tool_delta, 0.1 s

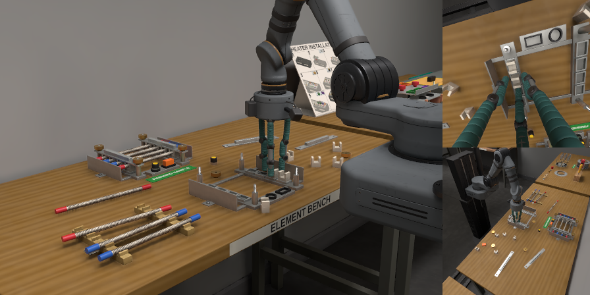R 128 449 1299, 0 100 -1, -26 -1 -97, 35. Base. Camera 487, 0 29 96, 100 1 0

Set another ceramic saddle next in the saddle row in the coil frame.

R505492468500500496500 B500500500
